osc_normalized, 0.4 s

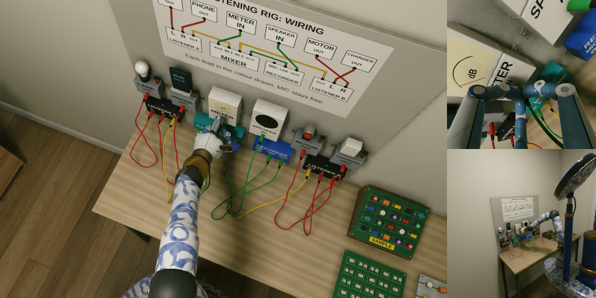R 665 96 240, 90 2 -43, -43 -2 -90, 7, tips 0 -9 129, 12 4 131, -12 5 131. Base. Camera 199 -93 1282, 35 13 -93, 38 -92 1

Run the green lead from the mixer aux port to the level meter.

[0.023, 0.006, 0.014, -0.002, -0.035, 0.002, 1.00, 0.000, -0.005, 0.007, -0.006, 0.001, -0.002, 0.006, 0.006, -0.003, 0.000, 0.000, 0.000]
